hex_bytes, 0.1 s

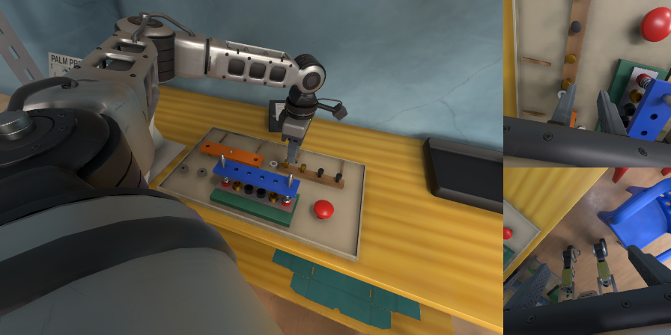R 337 178 58, 0 100 0, 60 0 -80, 110. L 109 398 456, 0 100 0, -39 0 -92, 30. Base. Head 53 45. Camera 510, 0 70 71, 100 0 0

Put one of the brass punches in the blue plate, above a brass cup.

80080080080080080000086878588A800800800B91800800800800800
